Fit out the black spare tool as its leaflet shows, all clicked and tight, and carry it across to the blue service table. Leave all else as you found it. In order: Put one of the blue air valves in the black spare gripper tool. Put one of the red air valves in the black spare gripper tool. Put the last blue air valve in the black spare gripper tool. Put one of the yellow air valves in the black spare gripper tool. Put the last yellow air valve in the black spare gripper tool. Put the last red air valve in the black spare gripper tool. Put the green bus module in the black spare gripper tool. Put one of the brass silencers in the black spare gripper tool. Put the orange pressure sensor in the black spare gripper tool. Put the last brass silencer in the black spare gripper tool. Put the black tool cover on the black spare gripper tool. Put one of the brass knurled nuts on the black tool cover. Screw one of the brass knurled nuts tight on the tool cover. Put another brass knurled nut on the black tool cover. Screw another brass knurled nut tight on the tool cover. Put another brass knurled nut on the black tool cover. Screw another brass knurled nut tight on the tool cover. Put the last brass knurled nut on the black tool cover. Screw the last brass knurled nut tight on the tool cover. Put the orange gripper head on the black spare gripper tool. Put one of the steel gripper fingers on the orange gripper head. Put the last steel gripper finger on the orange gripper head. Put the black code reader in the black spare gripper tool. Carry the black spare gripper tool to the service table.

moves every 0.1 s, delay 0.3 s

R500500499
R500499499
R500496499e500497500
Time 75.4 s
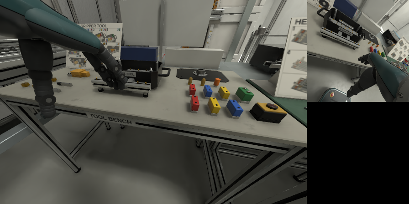C535 R469524290499600501555500584096t515488623i521606624m504606625r487607622l472604602e535485246 E533535

R499493499e500492500
R499489499e500488500
R499486499e500485500
R500482500e500482500
R500479500e500479500
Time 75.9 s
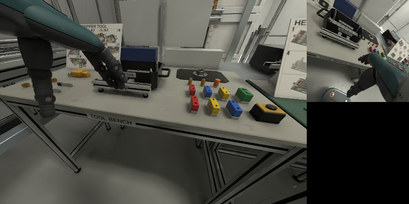C535 R469524290499600500555500584096t515488623i521606624m504606625r487607622l472604602e535485246 E533535

R500476499e500478500
R499473499e499477499
R499472499e499477499
R499476499e499477500
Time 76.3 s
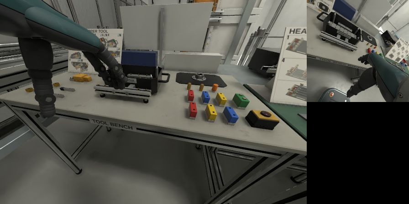C535 R469524290499600500555500584096t515488623i521606624m504606625r487607622l472604602e535485246 E533535

R500477499e500478500
R500479499e500478500
R500479499e500478500
R499479499e500478500
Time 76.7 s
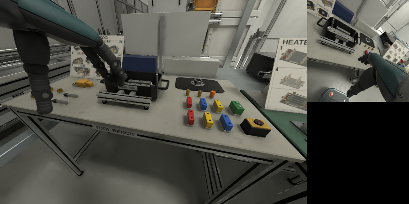C535 R469522290499600501555500584096t515488623i521606624m504606625r487607622l472604602e535485245 E533535

R499477500e500478500
R500478500e500478500
R500479499e501478500
R500478499e500478500
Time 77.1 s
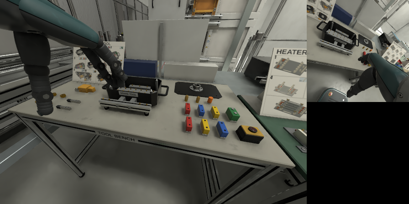C535 R469522290499600500555500584096t515488623i521606624m504606625r487607622l472604602e535485245 E533535

R499478499e500478500
R499478499e500478500
R499478499e500478500
R500477499e500478500
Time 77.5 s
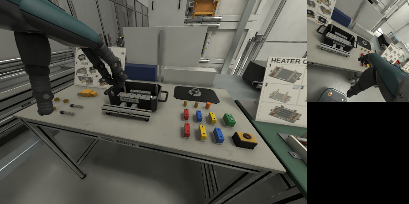C535 R469522290499600500555500584096t515488623i521606624m504606625r487607622l472604602e535485245 E533535

R500478499e500478500
R500479499e500478500
R499478499e500478500
R499478499e500478500
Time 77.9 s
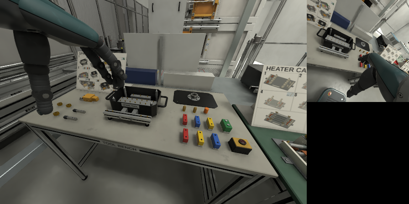C535 R469522290499600500555500584096t515488623i521606624m504606625r487607622l472604602e535485245 E533535

R500478499e500478500
R500478499e500478500
R500478499e500478500
R499478499e500478500
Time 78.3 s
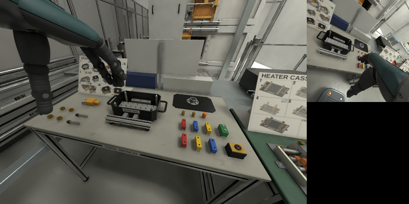C535 R469522290499600500555500584096t515488623i521606624m504606625r487607622l472604602e535485245 E533535

R499479499e500478501
R499477499e500478500
R500478499e500478500
R500478499e500478500
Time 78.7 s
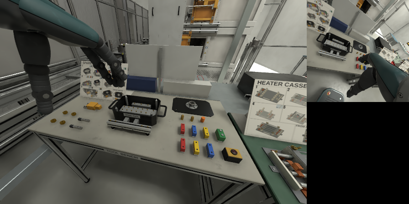C535 R469522290499600500555500584096t515488623i521606624m504606625r487607622l472604602e535485245 E533535

R500479499e500478500
R499478499e500478500
R499477499e500478500
R499478499e500478500
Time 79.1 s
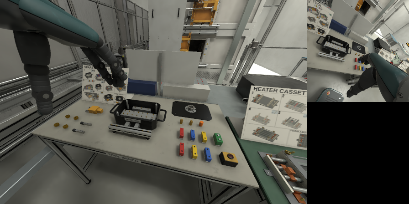C535 R469522290499600500555500584096t515488623i521606624m504606625r487607622l472604602e535485245 E533535

R500478499e500478500
R500478499e500478500
R500479499e500478500
R499482499e501479501
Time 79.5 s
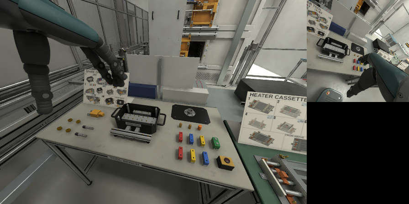C535 R469522290499600500555500584096t515488623i521606624m504606625r487607622l472604602e535485245 E533535

R499485499e501480501
R499489499e501485501
R500493499e501491500
hold
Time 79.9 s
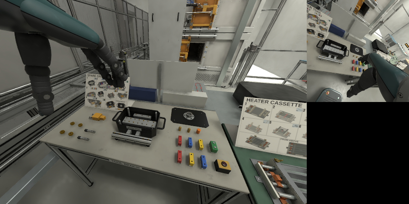C535 R469523290499600500555500584096t515488623i521606624m504606625r487607622l472604602e535485245 E533535

hold
hold
B500502501
B500507505
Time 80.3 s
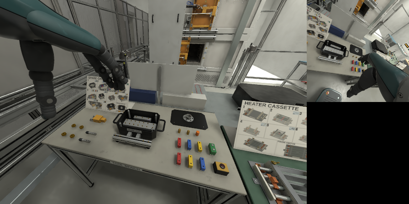C535 R469524290499600500555500584096t515488623i521606624m504606625r487607622l472604602e535485246 E533535

B501516511
B501525519
B502534525
B502542531
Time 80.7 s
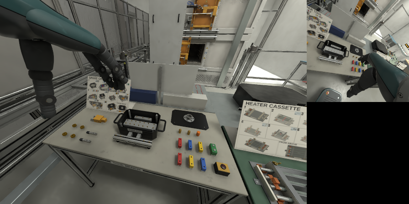C535 R469524290499600501555500584096t515488623i521606624m504606625r487607622l472604602e535485246 E533535

B502549535
B501555539
B501559542
B501562545
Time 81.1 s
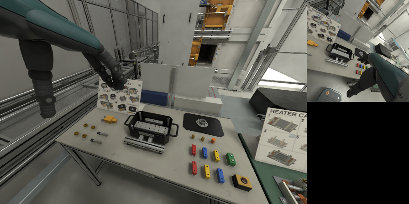C535 R469524290499600501555500584096t515488623i521606624m504606625r487607622l472604602e537485244 E533535

B501563546
B501563546
B502562545
B502559543
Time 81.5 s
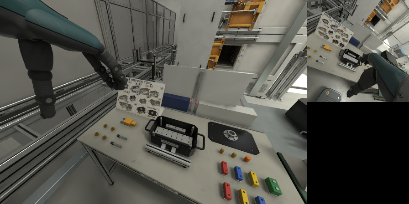C535 R469524290499600500555500584096t515488623i521606624m504606625r487607622l472604602e538485243 E533535

B501555540
B501550536
B501544532
B502536527
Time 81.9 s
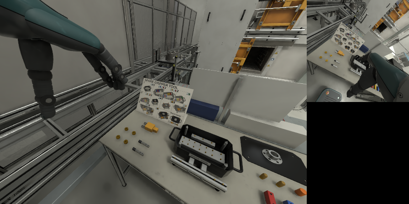C535 R469524290499600500555500584096t515488623i521606624m504606625r487607622l472604602e538485243 E533535

B501528521
B501519514
B501510507
hold
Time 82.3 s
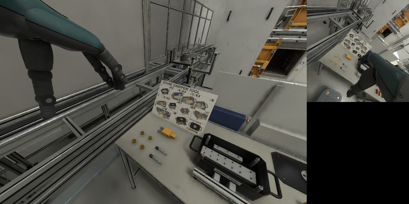C535 R469524290499600500555500584096t515488623i521606624m504606625r487607622l472604602e538485244 E533535

hold
hold
hold
hold
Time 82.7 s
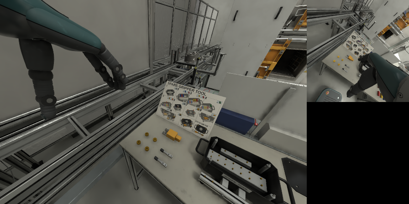C535 R470524290499600500555500584096t515488623i521606624m504606625r487607622l472604602e536485245 E533535

hold
hold
hold
E499500
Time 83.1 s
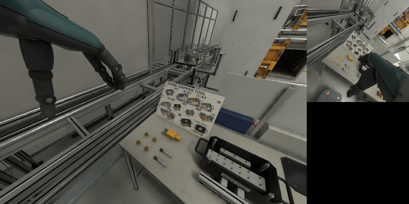C535 R469524290499600500555500584096t515488623i521606624m504606625r487607622l472604602e535485246 E533535

E492503
E486505
E485505
hold
hold
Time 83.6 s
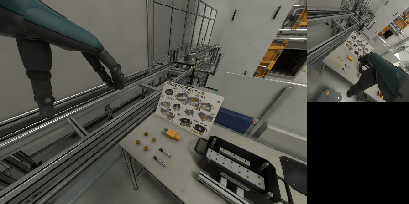C535 R468524290499600500554500584096t515488623i521606624m504606625r487607622l472604602e535485246 E533535

hold
hold
hold
hold
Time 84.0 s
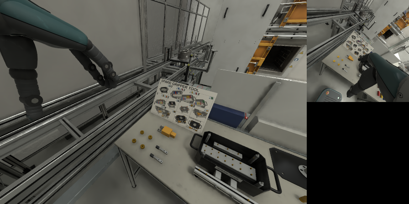C536 R466524288499600500550500587096t515488623i521606624m504606625r487607622l472604602e534484248 E530536

hold
Rm500497500
Ri498500500m500480498r500487501l500497502
Ri496500500m501453483r500460494l502476507
Ri495500500m502445459r502440468l506444494
Rm502462455r503451451l507440465
Ri498500500m501486469r503477455l504464454
Rl501492468
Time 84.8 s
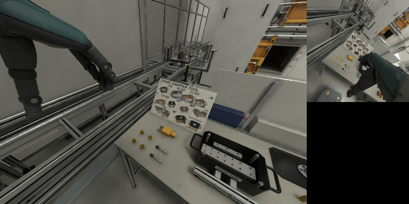C536 R466524288499600500550500587090t515488623i519605624m504581621r487588622l472597606e534484248 E530536

Rm500500496l500501486
R500500499t500501500i500499500r500500497
R510506501t500506501i500493501l501500497e510497495
R525514505t500511501i500488501e525497495
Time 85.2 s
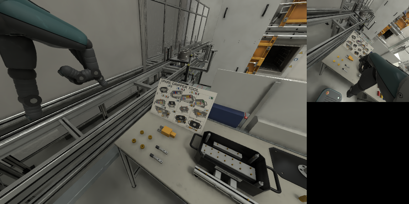C536 R466524288499600500550500587072t515488623i515605624m506544576r490540569l478538565e534484248 E530536

R543523508t500514501i500492501e542502502
R556530511500501500500t500506500i500493500e554509507
R563534513t500505500i500495500e558513505
R563534513t500506501i500492501m500500499r500500499
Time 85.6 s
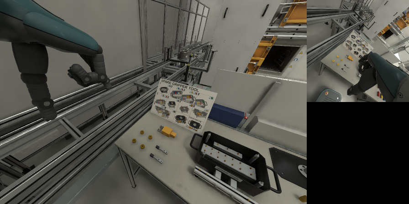C536 R470526289499600501550500587062t515494624i515597625m506544575r490540566l479539560e539484246 E530536

R561534512t500502500i500499500
R560534512500501500500
R560534511
R561534508m500500501
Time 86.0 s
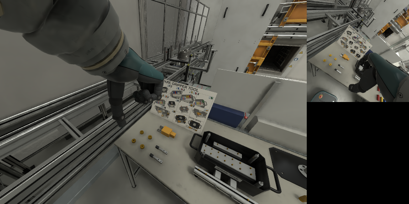C536 R494539295499600501551500586048t515504625i516589625m506544574r490540566l479539560e561488248 E530536

R562534504e551528481
R562533500500501499500
R562532495
R562531491
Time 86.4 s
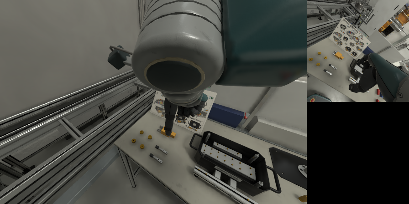C536 R519553300498600501552500586048t516504624i515590625m506544574r490540566l479539560e583499246 E530536

R562530486
R561529481500501499500e538541446
R560528476e531543439
R558527472e525546432
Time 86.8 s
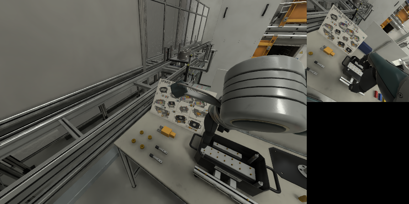C536 R545567299499600501552500585048t515504624i515590625m506544575r490540566l479539560e603513234 E530536

R558526471500501500500e517550429
R558526470e508553428
R559526470e498551430
R558526470500501499500
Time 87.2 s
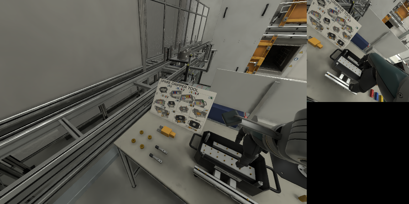C536 R570578290499600501553500585048t515504624i515590625m506544575r490540566l479539560e617530210 E530536

R558526471
R558526470
R559526470
R559526470500501499500
